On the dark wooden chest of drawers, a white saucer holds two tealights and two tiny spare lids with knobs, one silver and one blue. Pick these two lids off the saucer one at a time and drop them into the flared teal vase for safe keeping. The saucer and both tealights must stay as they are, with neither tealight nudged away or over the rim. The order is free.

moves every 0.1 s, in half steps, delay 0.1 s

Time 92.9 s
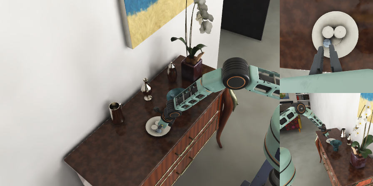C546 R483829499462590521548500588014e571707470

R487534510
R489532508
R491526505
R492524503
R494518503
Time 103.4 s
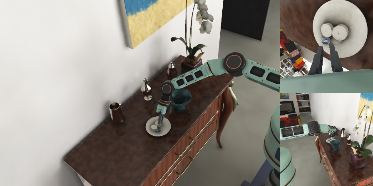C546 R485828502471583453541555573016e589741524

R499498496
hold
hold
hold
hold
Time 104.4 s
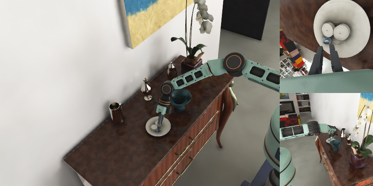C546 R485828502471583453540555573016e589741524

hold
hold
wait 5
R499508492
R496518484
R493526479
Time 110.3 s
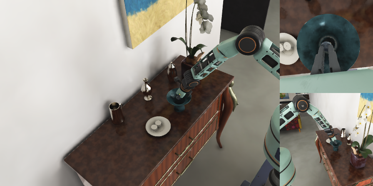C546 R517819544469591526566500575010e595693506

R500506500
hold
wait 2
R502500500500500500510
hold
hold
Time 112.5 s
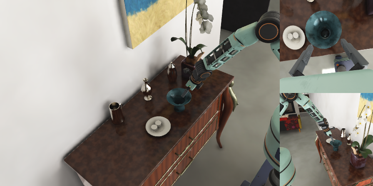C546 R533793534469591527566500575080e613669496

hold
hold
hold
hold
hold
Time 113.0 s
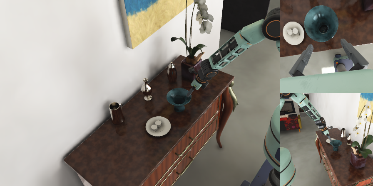C546 R536792533469591526566500575080e615667495

hold
hold
hold
hold
hold
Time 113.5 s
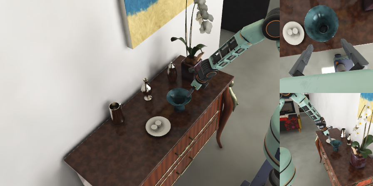C546 R536792533469591526566500575080e615667495

hold
hold
hold
hold
hold
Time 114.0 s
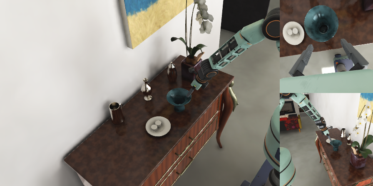C546 R536792533469591526566500575080e615667495

done
